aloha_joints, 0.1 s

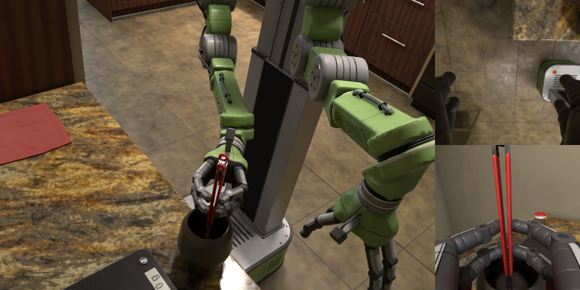R joints -61 18 16 59 92 24 -14, 510 389 161, 77 64 0, 64 -77 0, 6, tips 18 -12 141, 18 11 141, -18 11 141, -18 -10 142. L joints 52 21 73 19 60 -148 98, 400 613 184, 0 0 -100, 0 -100 0, 126, tips 18 74 147, 18 -74 147, -18 -74 147, -18 74 147. Torso joints 786. Camera 879 760 773, -52 -54 -66, -79 61 12
[0.913, 0.362, 1.275, 0.333, 1.049, -2.584, 1.707, 1.00, 0.018, 0.074, 0.147, 0.018, -0.074, 0.147, -0.018, -0.074, 0.147, -0.018, 0.074, 0.147, -1.062, 0.318, 0.275, 1.029, 1.601, 0.423, -0.251, 0.05, 0.018, -0.012, 0.141, 0.018, 0.011, 0.141, -0.018, 0.011, 0.141, -0.018, -0.010, 0.142, 0.786]

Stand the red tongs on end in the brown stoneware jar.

[0.913, 0.364, 1.273, 0.333, 1.048, -2.583, 1.707, 1.00, 0.018, 0.074, 0.147, 0.018, -0.074, 0.147, -0.018, -0.074, 0.147, -0.018, 0.074, 0.147, -1.061, 0.339, 0.240, 1.025, 1.557, 0.420, -0.202, 0.00, 0.018, 0.009, 0.129, 0.018, -0.019, 0.122, -0.018, -0.014, 0.127, -0.018, 0.014, 0.129, 0.787]
